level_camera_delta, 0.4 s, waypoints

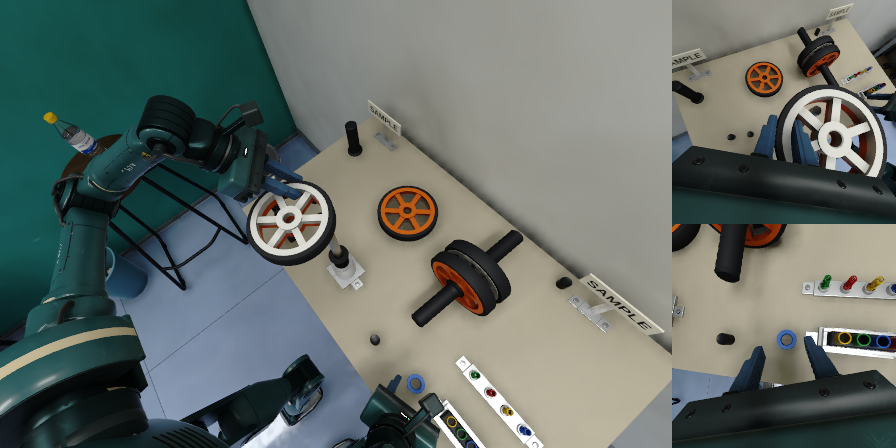R 29 678 -30, 28 87 40, 81 0 -58, 54. L -150 450 298, 60 80 -1, -2 0 -100, 20. Base. Camera 748, -15 89 43, 99 16 0

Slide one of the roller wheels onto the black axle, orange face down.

R500500500 L548523502500496500480
